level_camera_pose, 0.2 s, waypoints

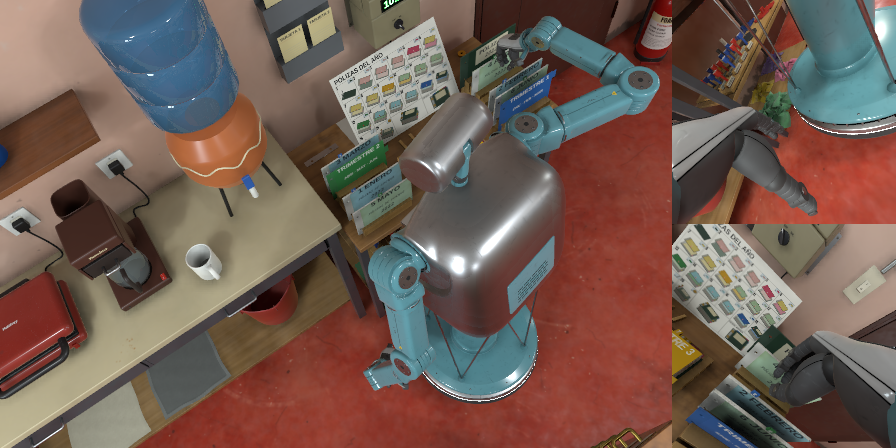R 303 1353 1257, -2 100 3, -54 -3 84, 9, tips 15 34 124, 21 58 125, 4 58 125. L -140 1921 475, -3 99 -14, -18 -14 -97, 96, tips 15 12 123, 21 -106 124, 4 -106 125. Base. Camera 2327, -15 87 48, 99 17 0
R576838564498600503446497584009t500500500i500500500m500500500 L465980369497599486482486403096t500500500i500500500m500500500 B500500500

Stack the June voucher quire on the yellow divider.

R583842564490598515447482583005t500504499i500497499m500498500 L465980369498599486482486403096
